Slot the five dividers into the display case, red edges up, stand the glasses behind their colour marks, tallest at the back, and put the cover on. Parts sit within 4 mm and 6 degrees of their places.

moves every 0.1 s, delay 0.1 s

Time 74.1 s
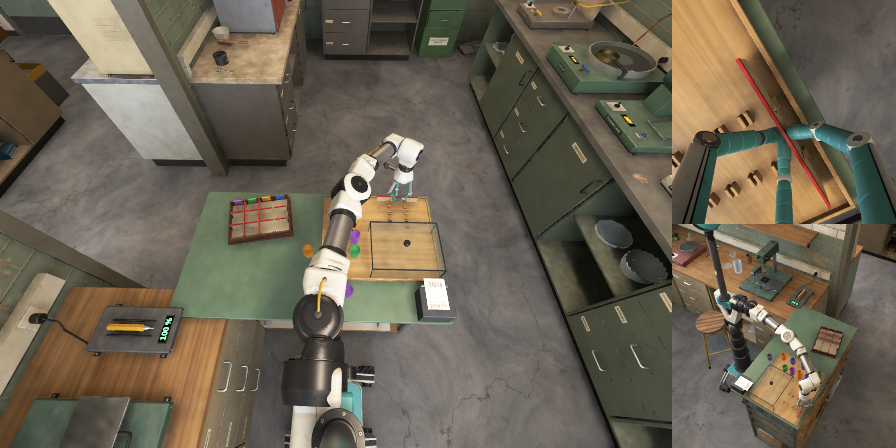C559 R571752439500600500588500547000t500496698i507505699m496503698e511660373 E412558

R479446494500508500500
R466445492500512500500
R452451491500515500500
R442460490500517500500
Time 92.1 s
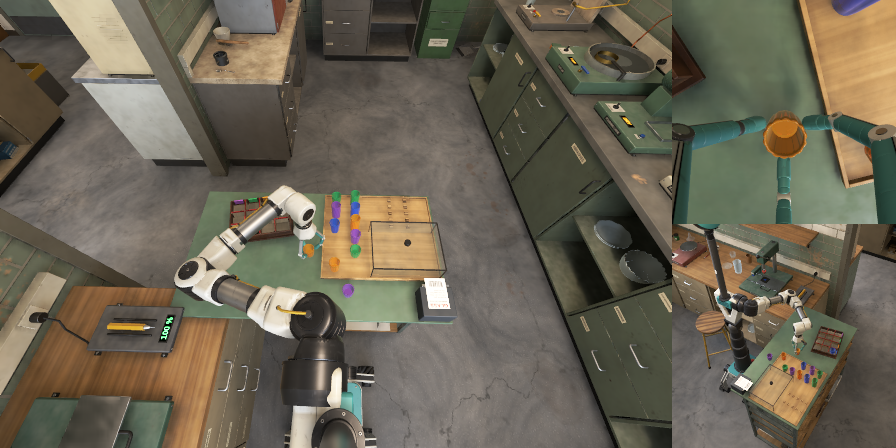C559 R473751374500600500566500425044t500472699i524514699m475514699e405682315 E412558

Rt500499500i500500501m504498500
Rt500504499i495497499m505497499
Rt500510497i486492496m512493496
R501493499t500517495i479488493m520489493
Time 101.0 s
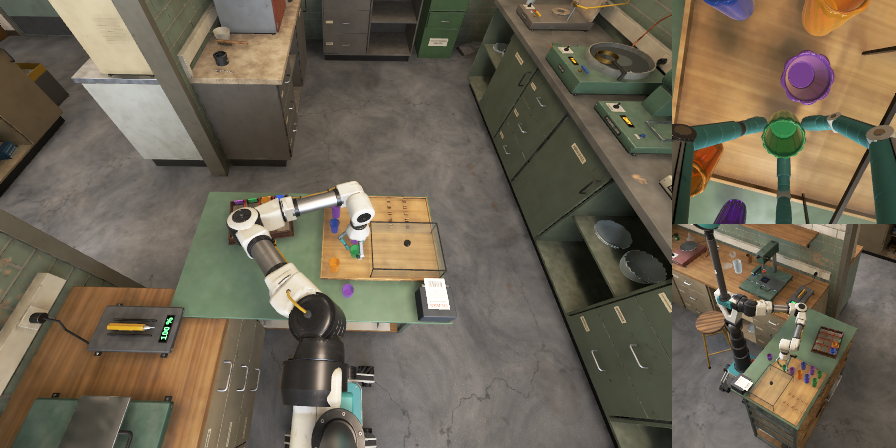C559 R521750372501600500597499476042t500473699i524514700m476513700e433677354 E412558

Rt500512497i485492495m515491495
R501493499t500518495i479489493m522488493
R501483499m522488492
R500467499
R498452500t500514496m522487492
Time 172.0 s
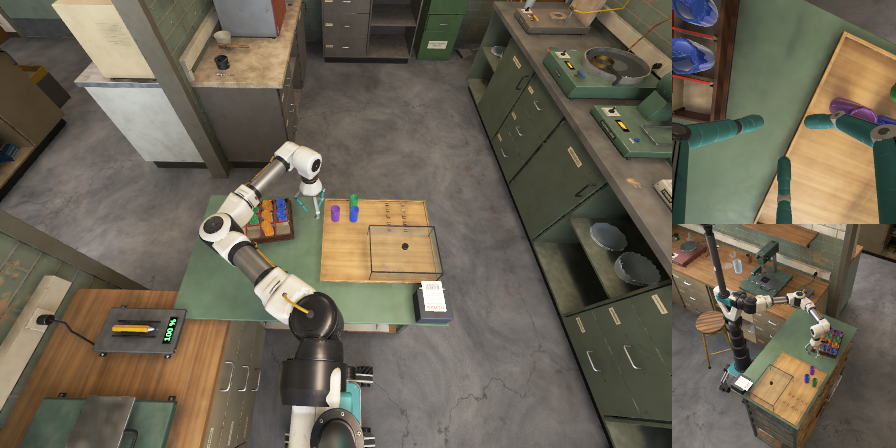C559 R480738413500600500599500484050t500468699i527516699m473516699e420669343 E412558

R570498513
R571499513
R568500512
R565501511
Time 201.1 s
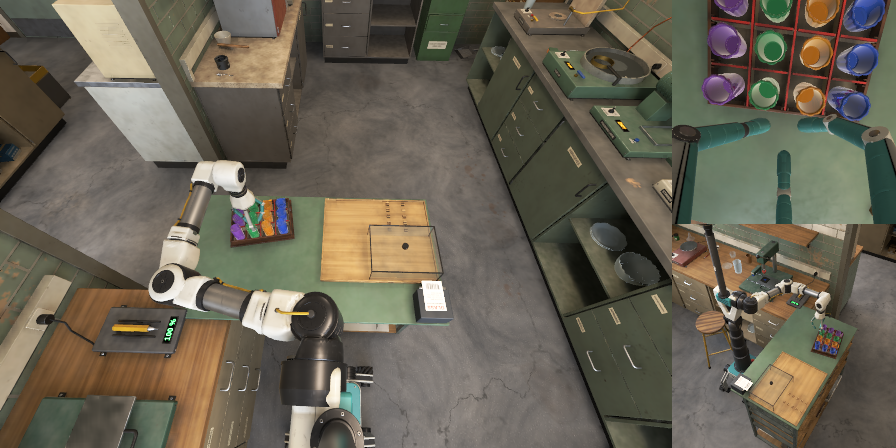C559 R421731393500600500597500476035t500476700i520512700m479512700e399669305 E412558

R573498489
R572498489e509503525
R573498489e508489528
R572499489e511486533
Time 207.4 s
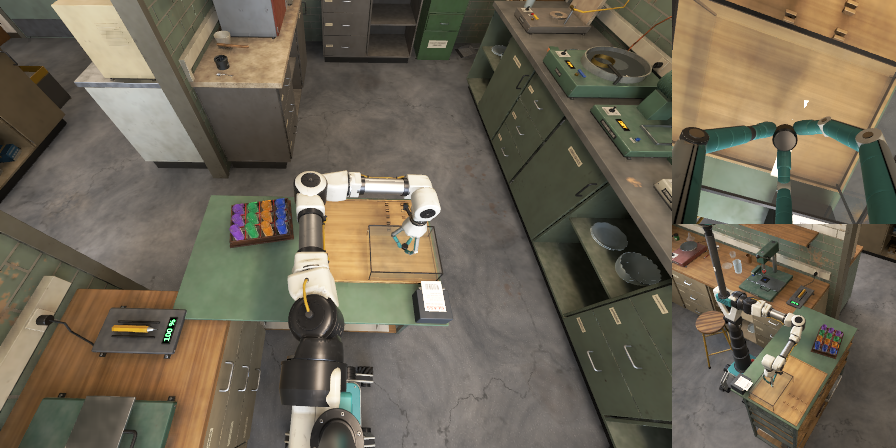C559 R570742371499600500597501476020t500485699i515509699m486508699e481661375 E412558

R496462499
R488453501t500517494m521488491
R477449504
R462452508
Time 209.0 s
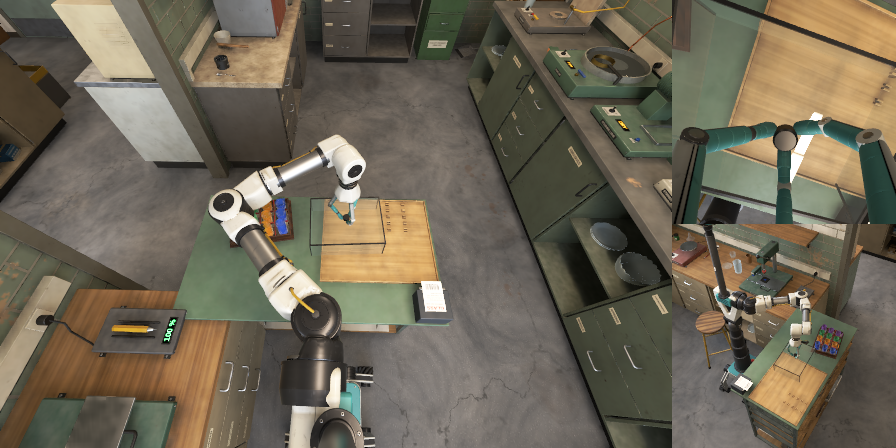C559 R508715389500600500598500483020t500485699i515509699m486508699e429655353 E412558

R431497519500497500500
R432497518
R432497518500497500500
R432497518
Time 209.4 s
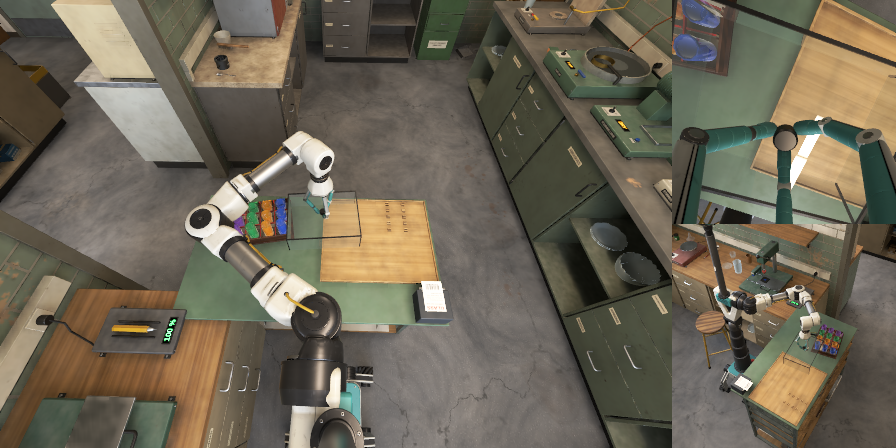C559 R486715395501600500599499485020t500485699i515509699m486508699e417655341 E412558

R432497518500497501500
R432497518
R432497518501497501500
R432497518
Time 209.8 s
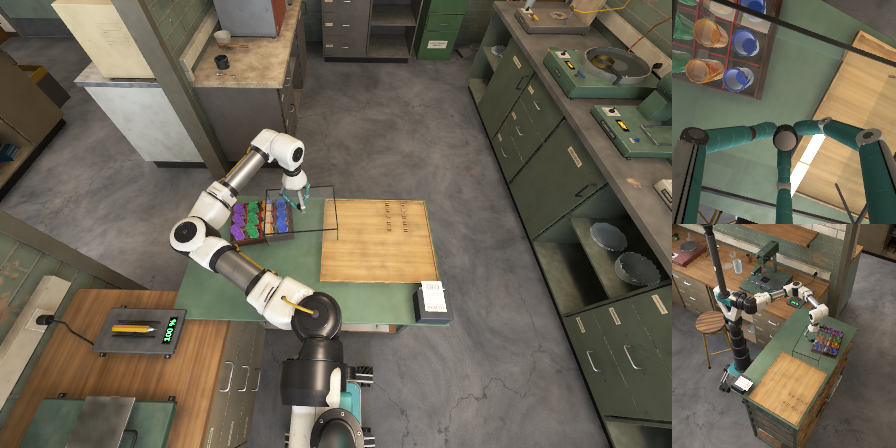C559 R463715402500600500599500488020t500485699i515509700m486508699e410656331 E412558

R431497518501497501500
R432497518
R433496518500497501500
R436497517e501496502
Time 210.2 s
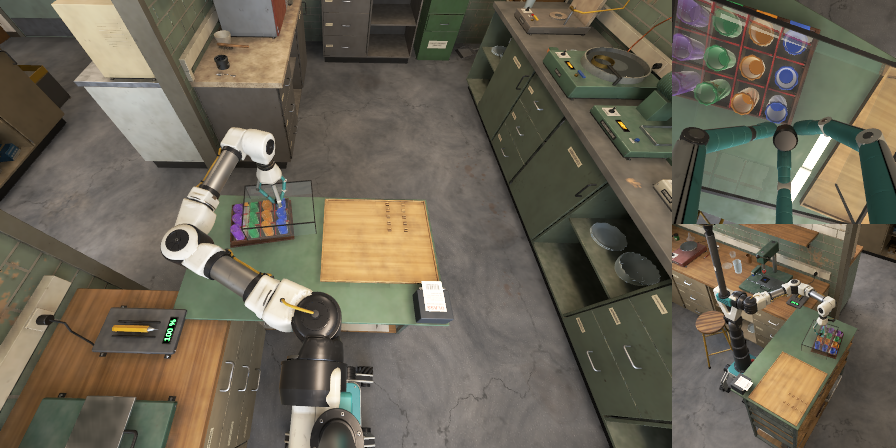C559 R441715409500600500600500491020t500485699i515509700m486508699e407656326 E412558

R441498515501498501500e502495504
R449500513501498501500e503497505
R459502510e504499507
R471505507e505504509
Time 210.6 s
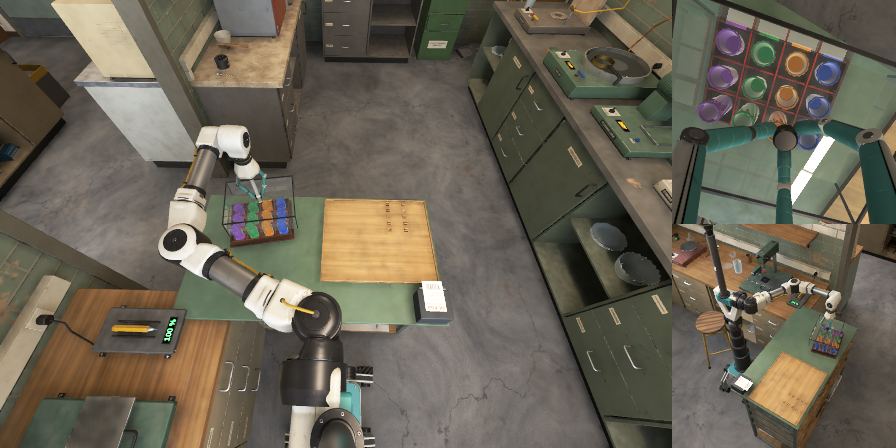C559 R422716414500600500600500494020t500485699i515509699m486508699e407654325 E412558

R482507504e504504507
R491505501
R496502499500499500500t500516495m521487490
hold
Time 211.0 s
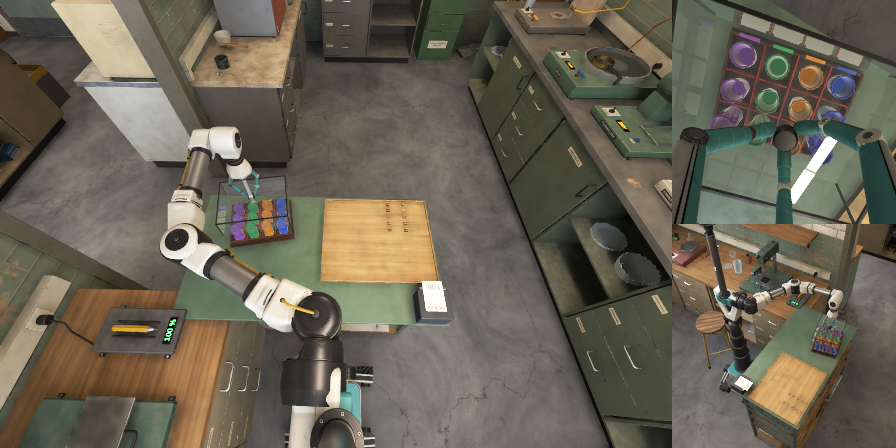C559 R415719416500600500600500494020t500485699i515509699m486508699e407655325 E412558

hold
hold
hold
hold
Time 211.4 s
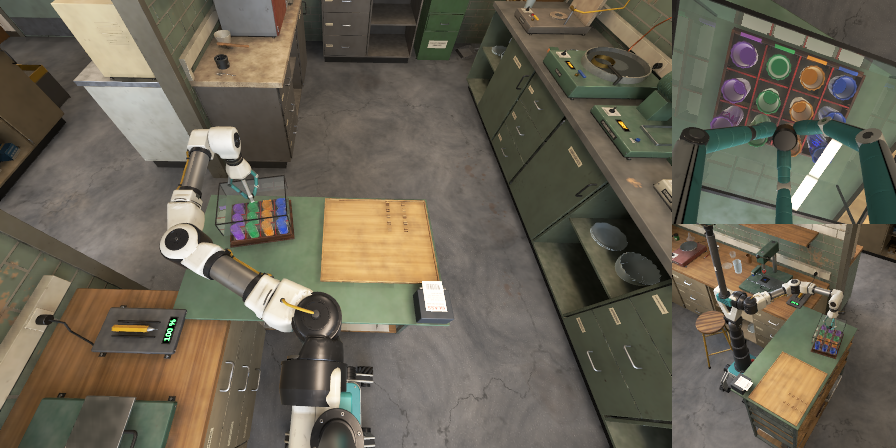C559 R415719416500600500600500495020t500485699i515509699m486508699e407655325 E412558

R503496498
R504495498
hold
hold
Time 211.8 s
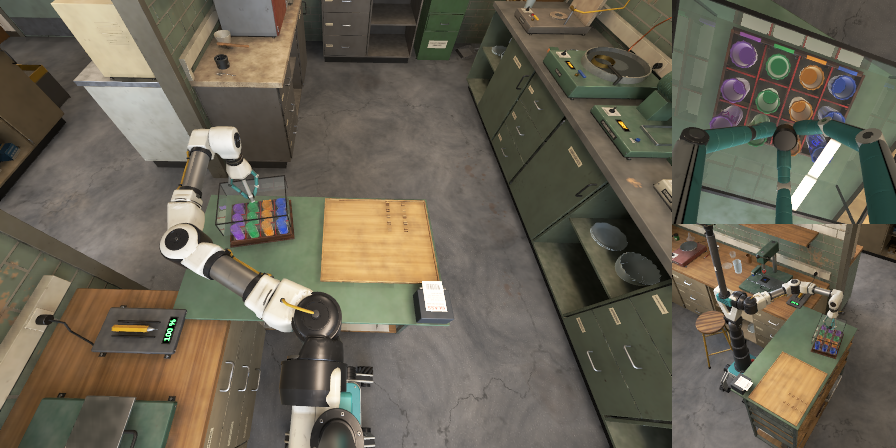C559 R415719416500600500600500495020t500485699i515509699m486508699e407655325 E412558

hold
hold
R502499499
R502503500499500501500
R503507502
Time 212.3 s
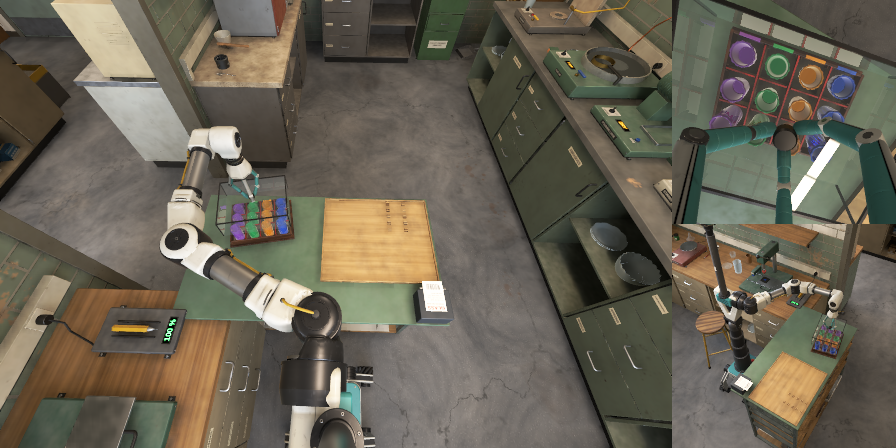C559 R416718416500600500600500495020t500485699i515509699m486508699e407655326 E412558

R503510503498500502500
R504512503497500502500m522489490
R504512503497500502500
R504512503497500502500
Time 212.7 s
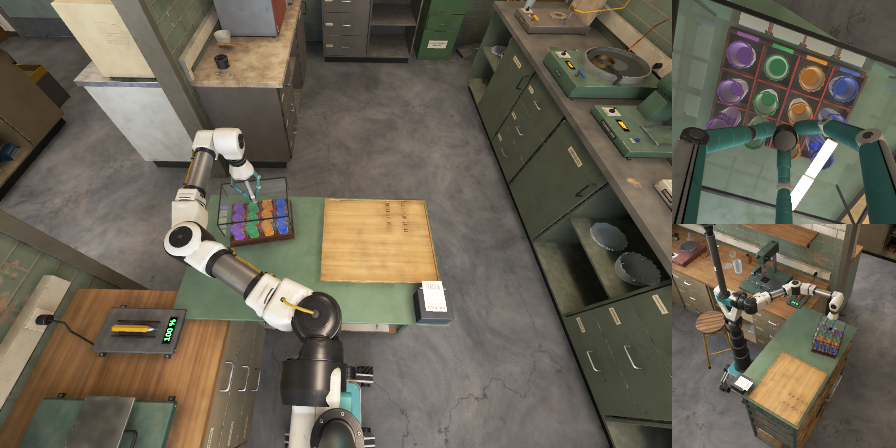C559 R416722417499600498600501495020t500485699i515509699m486508699e408656328 E412558

R504511503497500502500
R503510502
R503508501498500501500
Rm521487490
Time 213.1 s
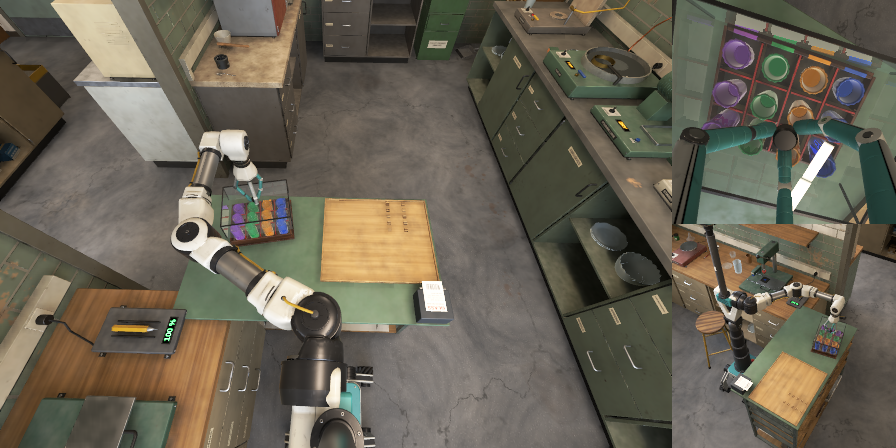C559 R417727418497600494600503495020t500485699i516509700m487509699e411657332 E412558

R502500499
hold
hold
hold
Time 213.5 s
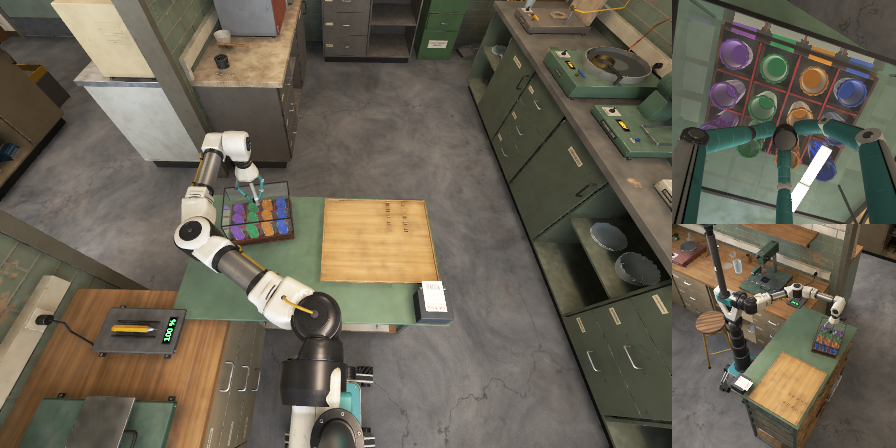C559 R417729419496600493600503495020t500485699i515509700m486508699e411658333 E412558

R501498498501501501500
R501500497
R501502497501502502500
R502503497
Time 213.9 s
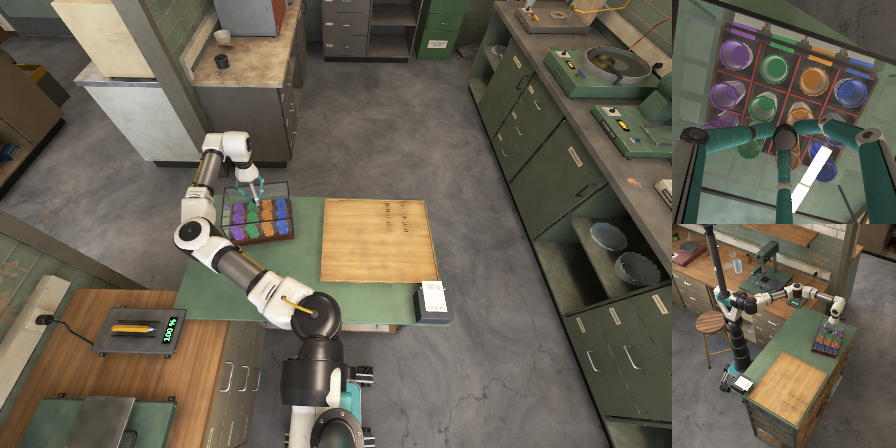C559 R417729419496600494600504494020t500485699i515509700m486508699e411658332 E412558

R502504498
R501504498
R500503497
R499501495
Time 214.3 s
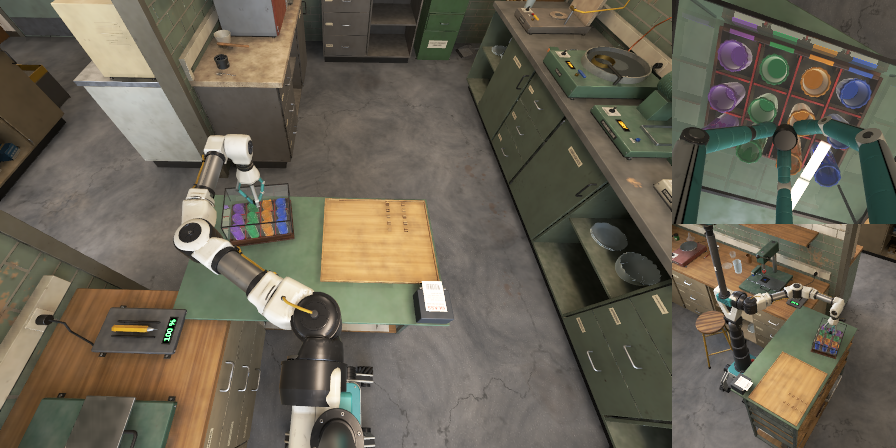C559 R417732418494600494600505493020t500485699i515509700m486508699e411660332 E412558

R498499493t501516495i477488491
R498499493
R499501494
R500502495
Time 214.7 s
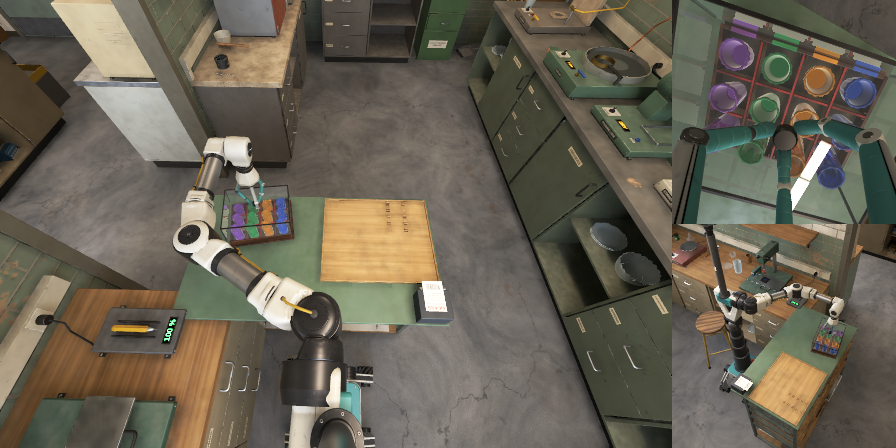C559 R416733417494600494600505493020t500485699i515509700m486508699e410660330 E412558

R500503496501500499500
R501504497
R501504497502500499500
R501504497
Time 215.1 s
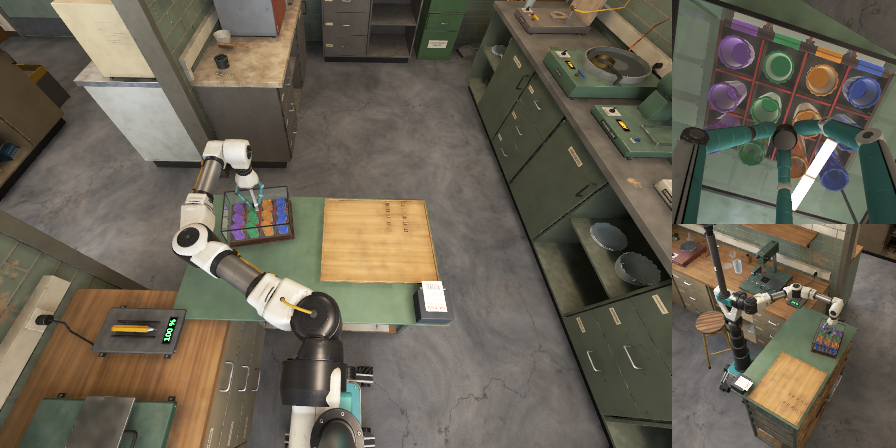C559 R415735416495600495600504493020t500484700i515509700m486508699e409662329 E412558

R501504496502500499500
R501504496502500499500
R501504496503500499500e500505499
R500504497503500499500e500504498
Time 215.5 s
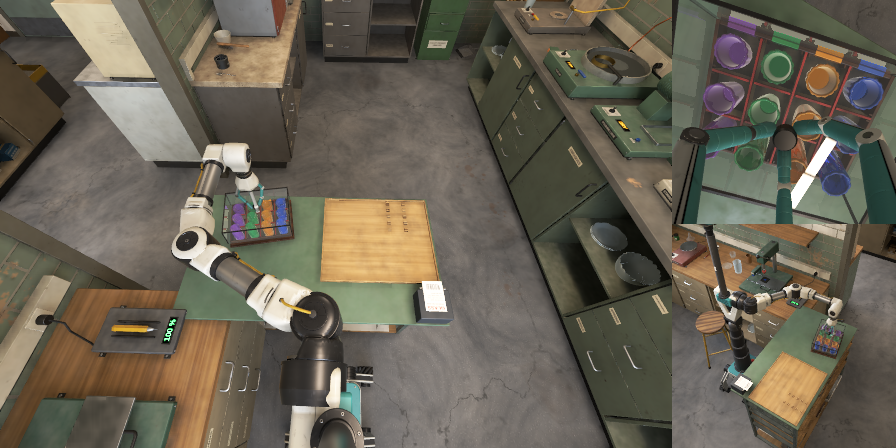C559 R415738416496600497600504493020t500485700i515509700m486508699e408664327 E412558

R501504497503500499500
R501504497502500499500
R501504497502500499500
R501504497502500499500
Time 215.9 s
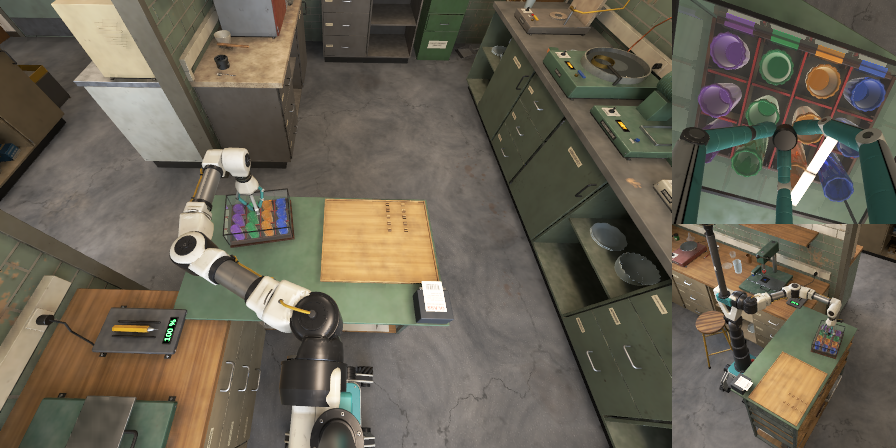C559 R415741416497600500600503493020t500485700i515509700m486508699e407666325 E412558

R501503497
R501502497
R501500498
hold
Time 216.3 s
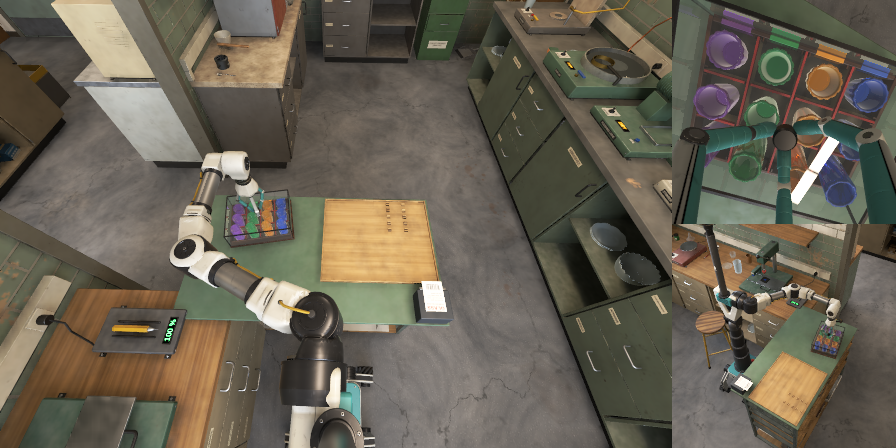C559 R415743416498600501600502493020t500484700i515509700m486508699e407667324 E412558

hold
Rt501511496i484492494m515491494
Rt500503499i495498499m504497499
R501498498t500499500i501500500m499500500
R501495498t500499500i501501500m499501500
R501487498t500498500i501501500m499501500
R502477499t500498500i501501500m498501500
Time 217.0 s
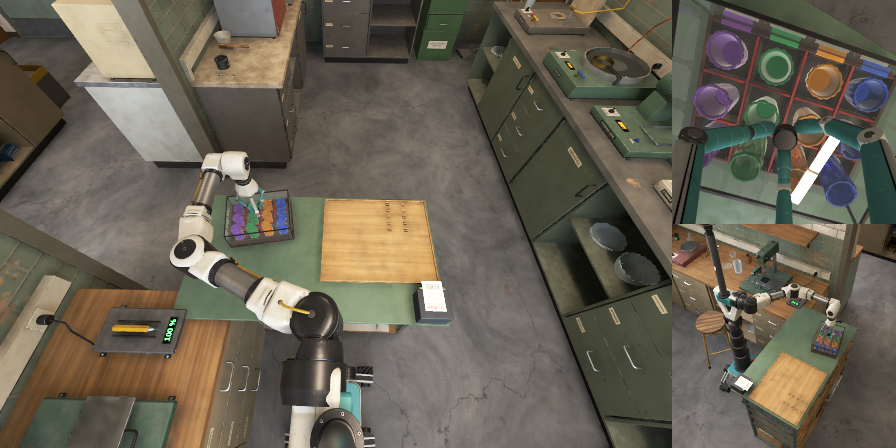C559 R415743416498600501600502493024t500483700i517510700m485509699e407667324 E412558

R502465498t500493500i505503500m495503500
R503457496t500494500
R507450489i502501500
R512447479e494474490
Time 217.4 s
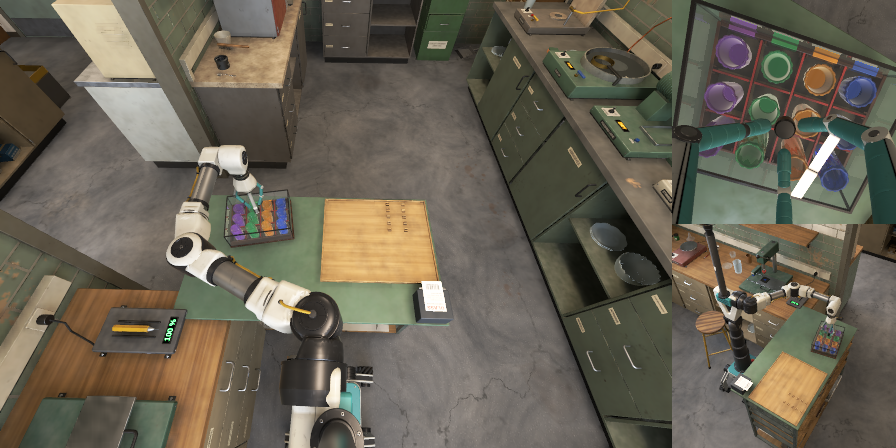C559 R415734416498600502600502493035t500476700i522513700m480512699e406663324 E412558

R520454464m499500500
R526465453
R530477447
R529485448
